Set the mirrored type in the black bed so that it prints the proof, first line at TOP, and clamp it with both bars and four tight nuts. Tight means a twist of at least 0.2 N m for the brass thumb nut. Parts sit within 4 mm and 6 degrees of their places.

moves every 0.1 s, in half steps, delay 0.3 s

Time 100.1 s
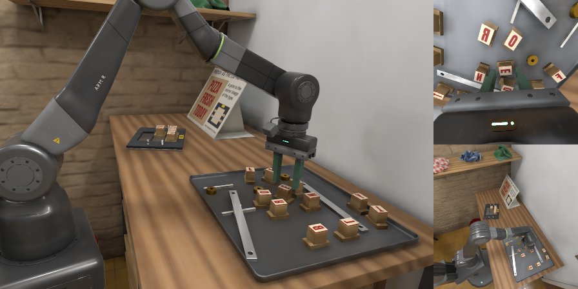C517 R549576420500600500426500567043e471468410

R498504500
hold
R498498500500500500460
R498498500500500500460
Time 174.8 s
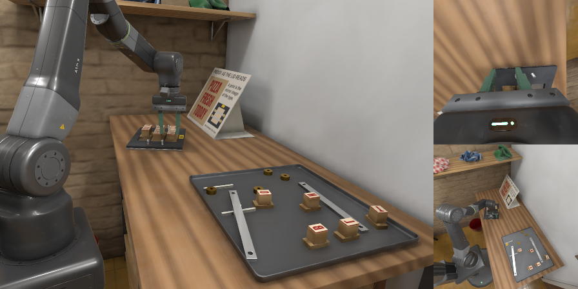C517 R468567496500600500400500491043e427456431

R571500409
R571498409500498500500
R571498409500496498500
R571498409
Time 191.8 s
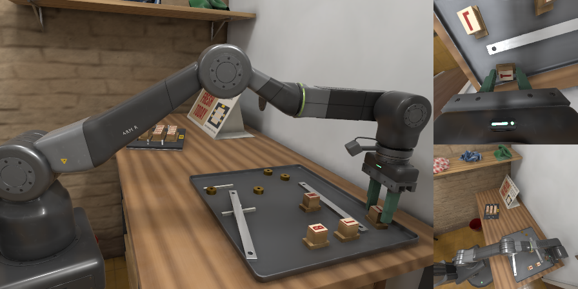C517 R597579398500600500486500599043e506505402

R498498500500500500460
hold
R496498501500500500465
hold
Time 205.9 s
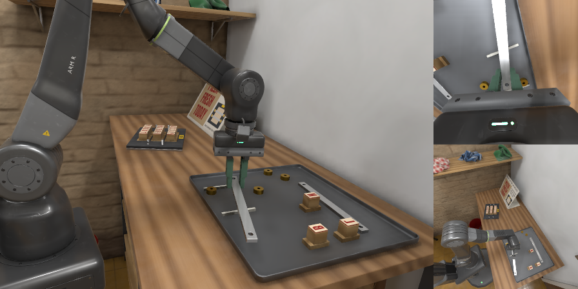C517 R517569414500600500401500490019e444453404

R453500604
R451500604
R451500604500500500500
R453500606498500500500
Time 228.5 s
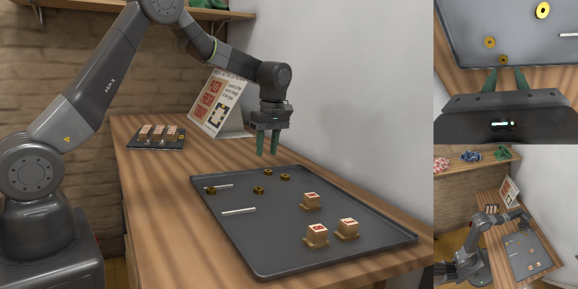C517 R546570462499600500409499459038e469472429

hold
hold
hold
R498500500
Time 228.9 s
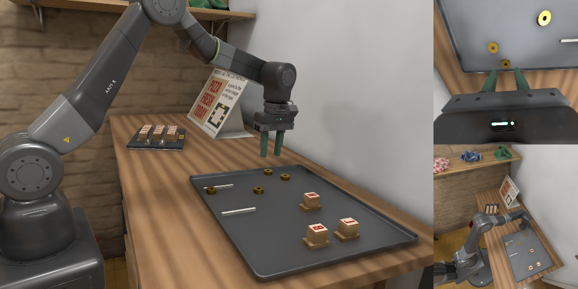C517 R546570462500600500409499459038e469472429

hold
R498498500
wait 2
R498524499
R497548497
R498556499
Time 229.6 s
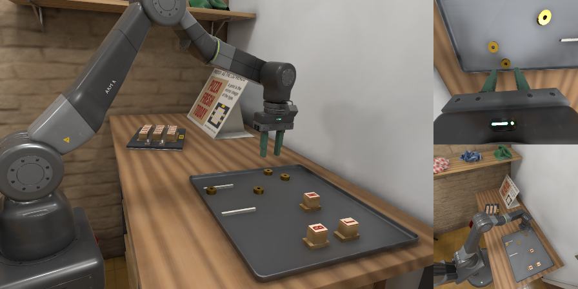C517 R546570462500600500409499459038e469472429

R498546499
R498536499
R500526498
R500512498
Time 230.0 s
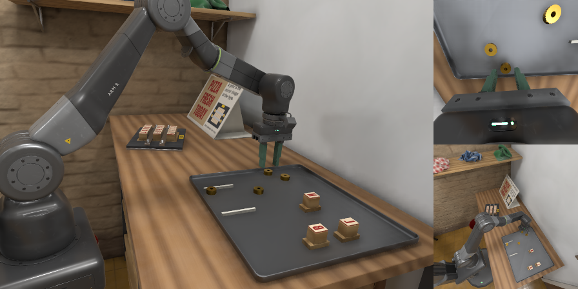C517 R546581462499600499409499459038e472476431

R498502499
hold
R498498500502500500462
hold
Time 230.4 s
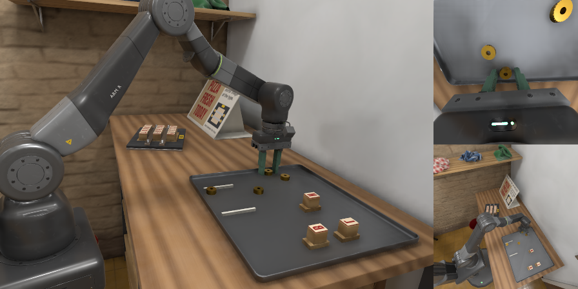C517 R546584462500600500409499459038e473477432

hold
hold
hold
hold
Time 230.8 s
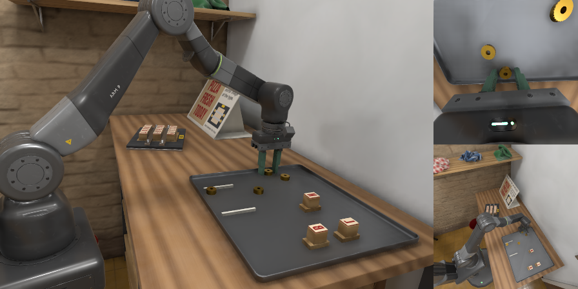C517 R546584462500600500409500459038e473477432

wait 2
R498472499
R494444501500496498500
R476426510500482498500
R452430522498466500500
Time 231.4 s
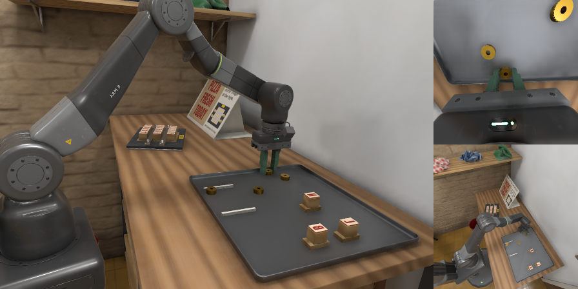C517 R546582462500600500409500459026e472476431

R427452532500450500500
R407480543500438500500
R400496547500432500500
R398498547500430502500
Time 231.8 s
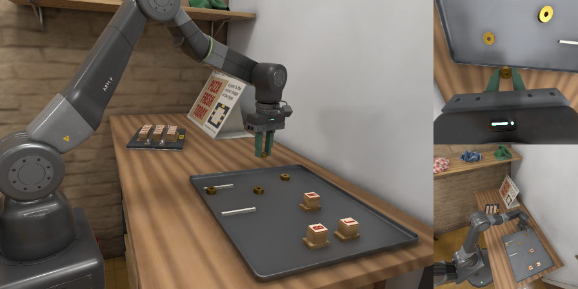C517 R537569466501600500421500439026e462468429

R400498545500430502500
R400498545500430500500
R398500545500430500500
R398498545500430502500
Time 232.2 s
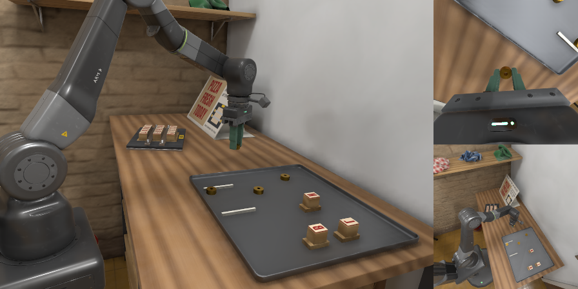C517 R515568476500600500461500408026e450463431

R400498545500430502500
R400498545500430502500
R400500545500430500500
R400498547500430500500
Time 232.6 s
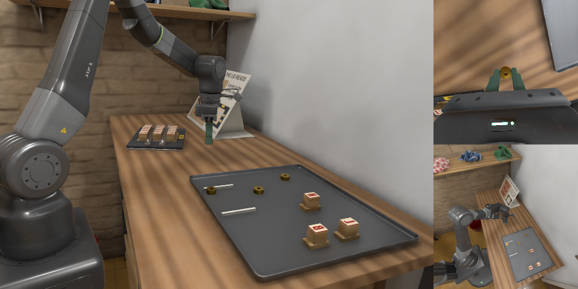C517 R494568486500600500512500401026e438459432

R400498545500432502500
R400498545500432502500
R400498545500430502500
R400498545500432502500
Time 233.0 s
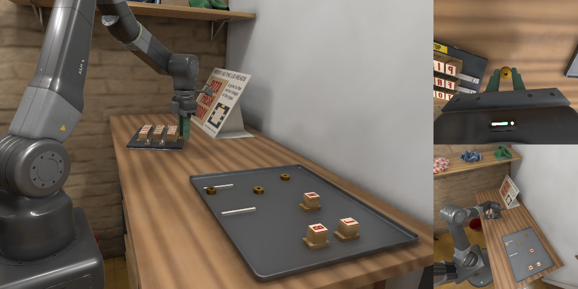C517 R472569497501600499560499420026e429458434

R404502544502446501500
R411510540502460501500
R441524527500478500500
R472532511500492500500
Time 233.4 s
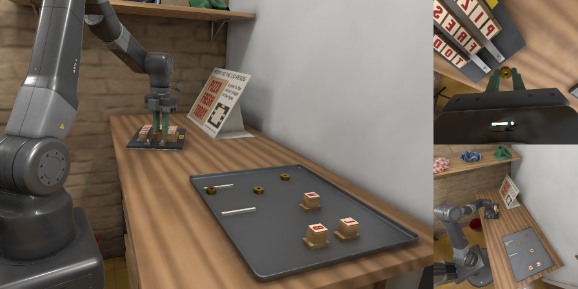C517 R449569508500600500592500460026e420458437

R492522502
hold
hold
hold
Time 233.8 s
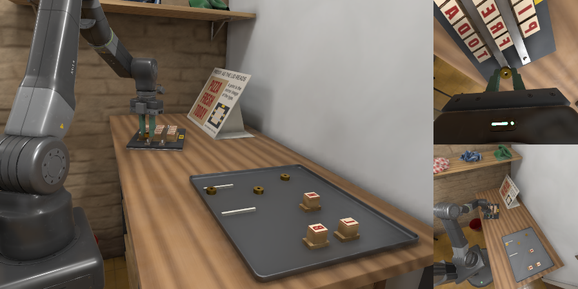C517 R443574510500600500594499467026e417460441

hold
hold
R501498498
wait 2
R501498496
hold
R501500498
hold
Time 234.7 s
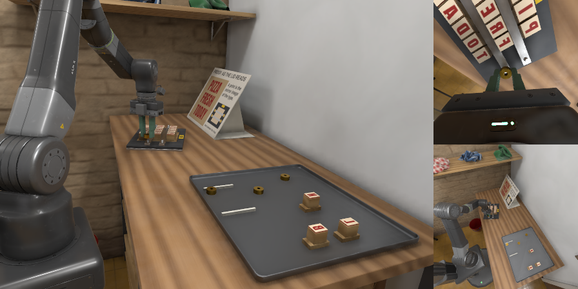C517 R443574510500600500594500466026e417460441

R501504498
R501506498
R501506498
R500506498
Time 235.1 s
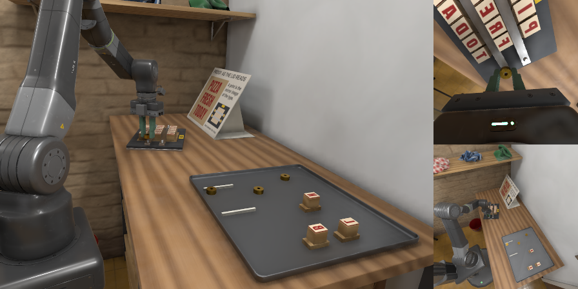C517 R443575510500600500594500466026e417460441

R499506496
R499506496
R500506498500510500500
R500504498500552500500
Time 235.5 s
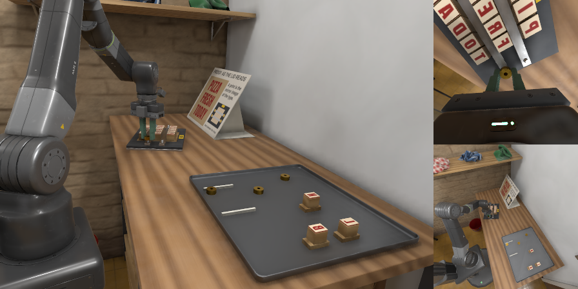C517 R443577510500600500594500466026e418460442

R501500498500594500500
R500502498500616500500
R500502498500622500500
R500502498500622500500
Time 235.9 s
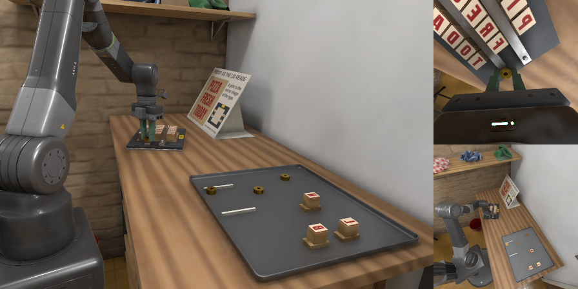C517 R443577510500600500576500435026e418461443

R501502498500622500500
R501502498500622500500
R501502498500622500500
R501502498500622500500
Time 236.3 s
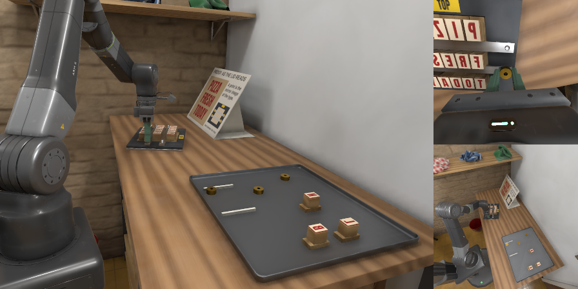C517 R443578510500600500497500400026e418461443

R501502498500622500500
R501502498500620500500
R501502498500620500500
R501502498500622500500
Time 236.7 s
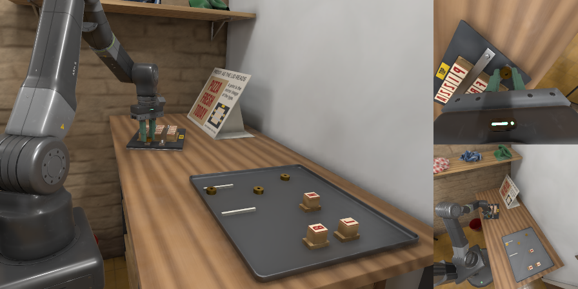C517 R443578510500600500420500440026e418461443

R501502498500622500500
R501502498500622500500
R501502498500622500500
R501502498500622500500
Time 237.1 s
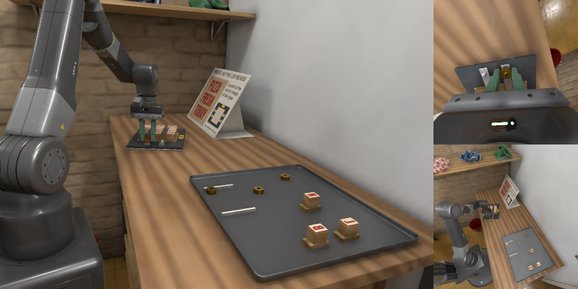C517 R443578511500600500403500525026e418461443

R501502498500622500500
R501502498500622500500
R501502496500622500500
R501502496500622500500
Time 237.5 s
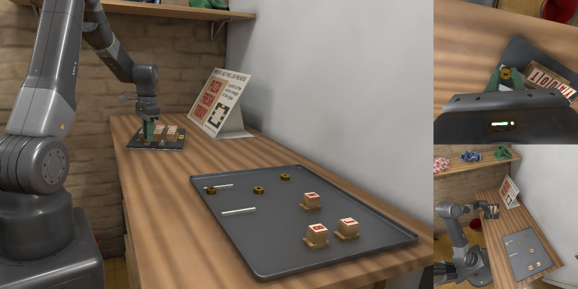C517 R443578510500600500460500591026e418461443

R501502496500622500500
R501502496500622500500
R501502496500622500500
R501502496500622500500
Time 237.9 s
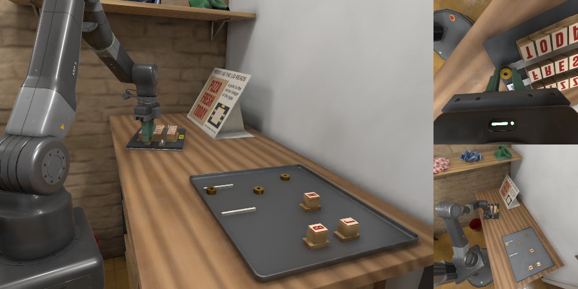C517 R443578510500600500556500583026e418461443

R501502496500612500510
R501502498500572500508
R501502498500520500500
R500502498500456500500
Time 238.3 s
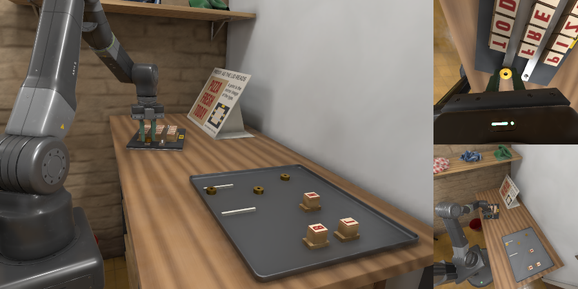C517 R443578510500600500598500521026e418461443

R500500498500406500500
R500498498500382500500
R500498498500378500500
R500498498500378500500
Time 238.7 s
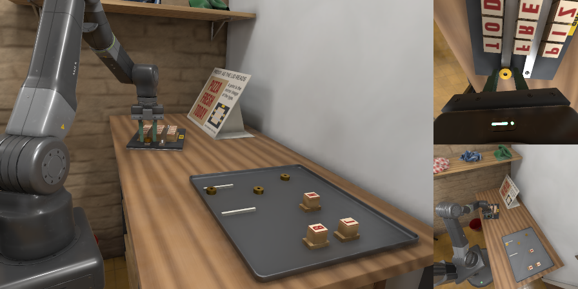C517 R443578510500600500591500542034e418461443

R500498498500378500500
R500498498500378500500
R500498498500378500500
R500500498500380500500
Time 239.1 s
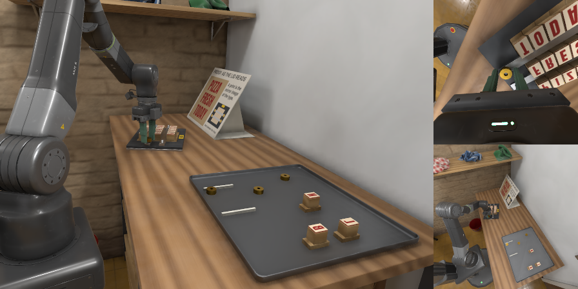C517 R443578510500600500523500597034e418461443

R500500498500380500500
R501498498500378500500
R501498498500378500500
R500498498500378500500
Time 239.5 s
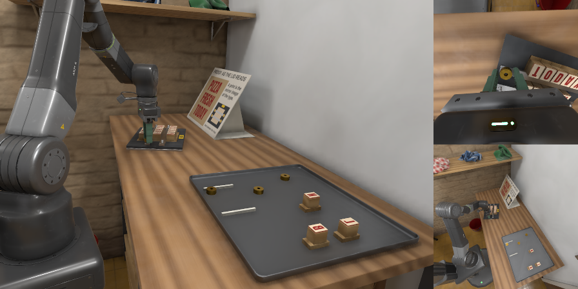C517 R443578510500600500438500579034e418461443

R500498498500378500500
R500498498500378500500
R500500498500380500500
R500500498500380500500
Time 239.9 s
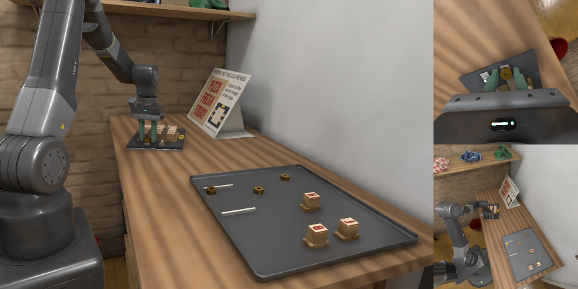C517 R443578510500600500401500489034e418461443

R500498498500378500500
R501498498500378500500
R501498498500378500500
R500500498500378500500
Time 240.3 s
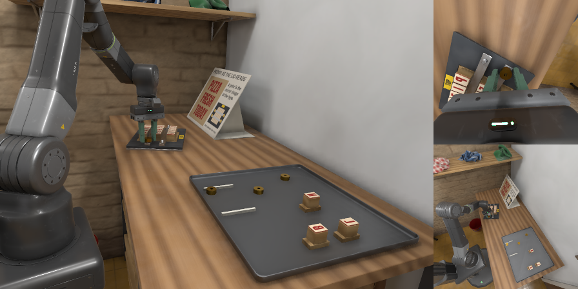C517 R443578510500600500437500422034e418461443

R500498498502378500500
R500498498502378500500
R499498496500380500500
R500500498500380500500
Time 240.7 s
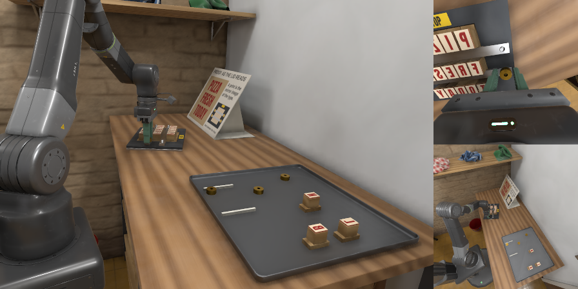C517 R443578510500600500522500402034e418461443

R500498498500386500467
R501498498500426500500
R500498498500472500500
hold
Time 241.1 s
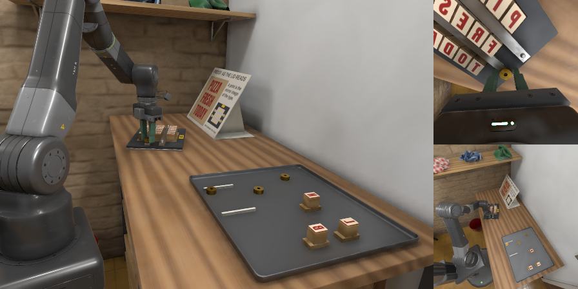C517 R443578510500600500589500454034e418461443

hold
hold
hold
R501500498500550500500
R501500498500600500500
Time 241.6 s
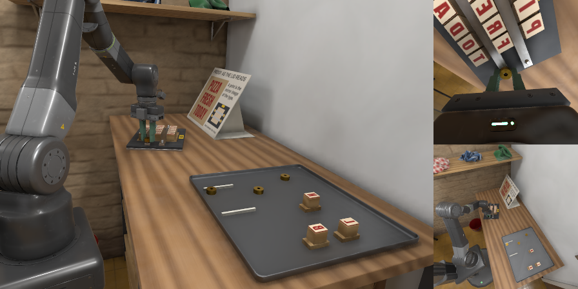C517 R443578510500600500594500466026e418461443

R501500498500620500500
R501500498500620500500
R501500498500622500500
R501500498500622500500
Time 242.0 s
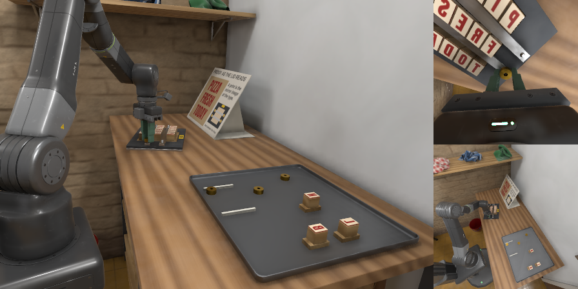C517 R443578510500600500560500420026e418461443

R501500498500622498500
R501500498500622498500
R501500498500622500500
R501500498500622500500
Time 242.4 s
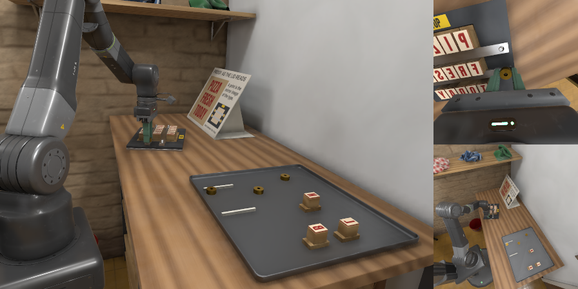C517 R443578510500600500475500403026e418461443

R501500498500620500500
R501500498500620500500
R501500498500622498500
R501500498500622500500
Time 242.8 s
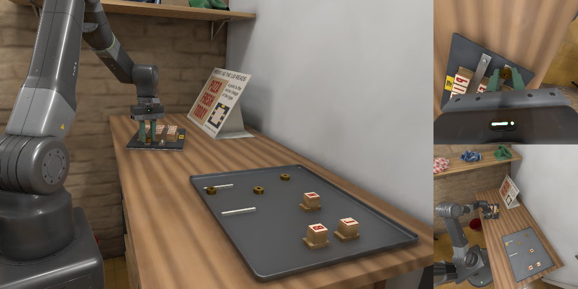C517 R443578510500600500409500459026e418461443

R501500498500622500500
R501500498500622500500
R501500498500622500500
R501500498500622500500
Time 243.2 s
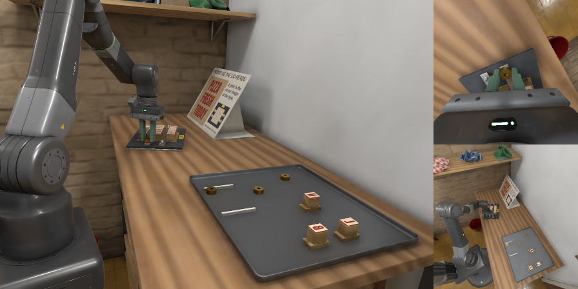C517 R443578510500600500411500546026e418461443

R501500498500622500500
R501500498500620500500
R501500498500620500500
R501500498500622500500
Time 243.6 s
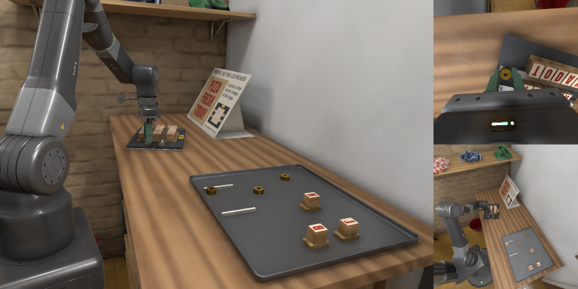C517 R443578510500600500481500598026e418461443

R501500498500622500500
R501500498500622500500
R501500498500622500500
R501500498500614500510
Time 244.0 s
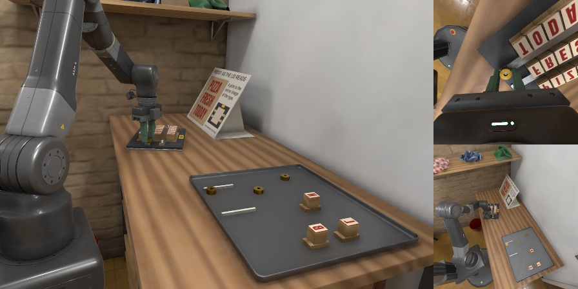C517 R443578510500600500565500576026e418461443

R501500498500572500508
R501500498500520500500
R501500498500456500500
R501500498500404500500
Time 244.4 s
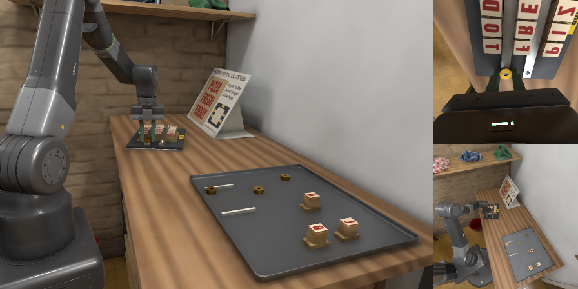C517 R443578510500600500600500510026e418461443

R500498498500380500500
R500498498500378500500
R500498498500378500500
R500498498500378500500
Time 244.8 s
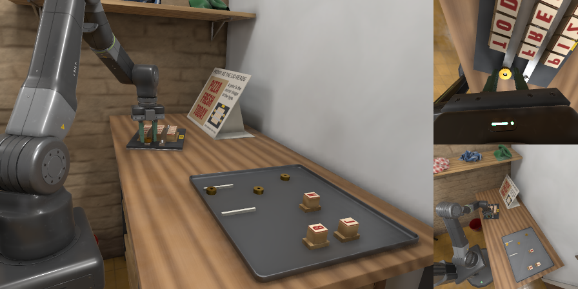C517 R443579510500600500579500562034e418461443

R500498498500378500500
R500498498500380500500
R500498498500380500500
R500498498500378500500
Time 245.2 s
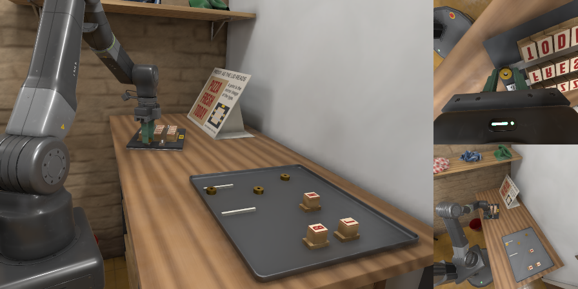C517 R443578510500600500489500599034e418461443

R500498498500378500500
R500498498500378500500
R500498498500378500500
R501498496500378500500
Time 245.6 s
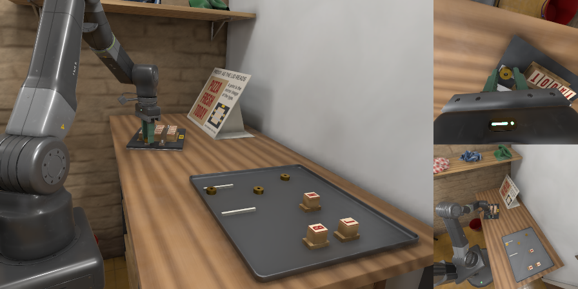C517 R443578510500600500416500554034e418461443

R501500496500378500500
R500500498500380500500
R500498498500380500500
R500498498500378500500
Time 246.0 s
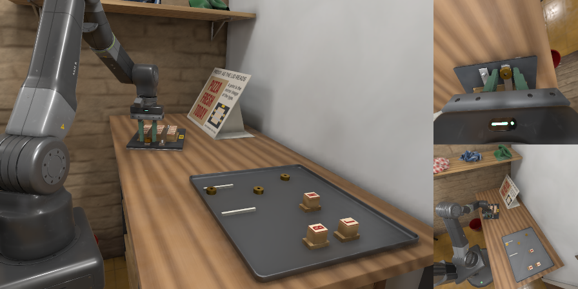C517 R443578510500600500402500478034e418461443

R500498498500378500500
R500498498500378500500
R500498498500378500500
R501498498502378500500
